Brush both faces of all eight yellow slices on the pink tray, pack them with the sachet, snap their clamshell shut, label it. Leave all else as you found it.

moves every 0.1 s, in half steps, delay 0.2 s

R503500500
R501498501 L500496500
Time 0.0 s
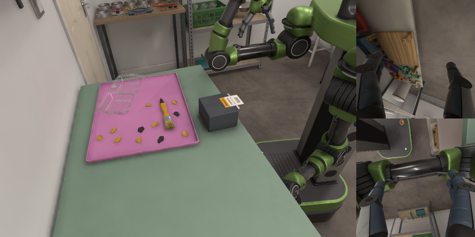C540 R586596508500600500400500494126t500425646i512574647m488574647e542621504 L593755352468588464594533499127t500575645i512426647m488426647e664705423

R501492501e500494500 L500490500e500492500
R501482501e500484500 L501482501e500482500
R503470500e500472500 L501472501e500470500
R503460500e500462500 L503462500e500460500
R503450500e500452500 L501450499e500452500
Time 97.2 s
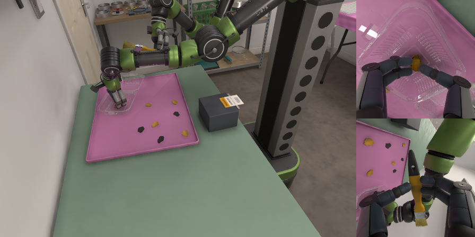C540 R481590455509539408541415468015t500484629i512516630m488516630e541607534 L430638442500600500439500579012t500515628i512486631m488487631e527577439

Lt500503500i500497500m500497500
Lt500505500i500495500m500495500
Lt500509500i500491500m500490500
Lt500517501i500484500m500485500
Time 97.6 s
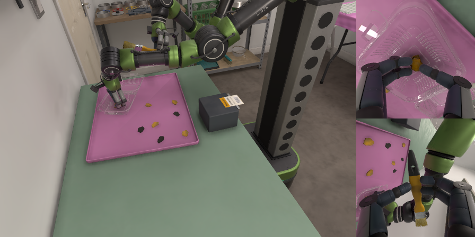C540 R481590455509539408541415468015t500484629i512516630m488516630e541607534 L430638442500600500439500579015t500517628i512485631m488486631e527577439

L503498500t500511501i500488500m500488500
Li500493500
hold
hold
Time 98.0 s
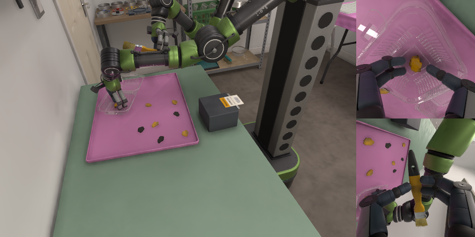C540 R481590455509539408541415468015t500484629i512516630m488516630e541607534 L430638442500600500439500579043t500531629i512471631m488472631e527577439

hold
L503500503
hold
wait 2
L503492500
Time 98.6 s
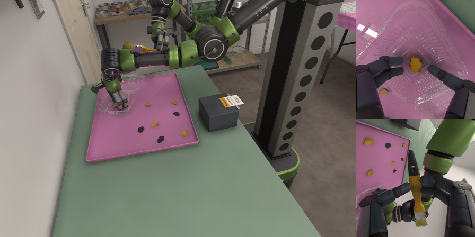C540 R481590455509539408541415468015t500484629i512516630m488516630e541607534 L430639442500600500439500579044t500531630i512470631m488471631e527577439

L503480500
L511462494500498500500
L525444482500496500500
L549442464500492500500
L575458444500486500500
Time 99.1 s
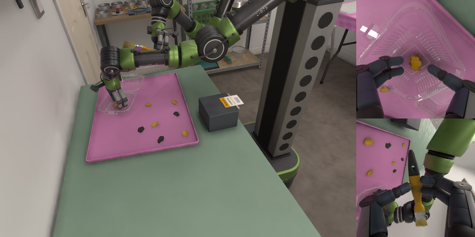C540 R481590455509539408541415468015t500484629i512516630m488516630e541607534 L431635441500600500439500579044t500531630i512470631m488471631e528579439

L599480428500482500500
L611492415500480500500
L617498412501480499500
L617500412500478497500
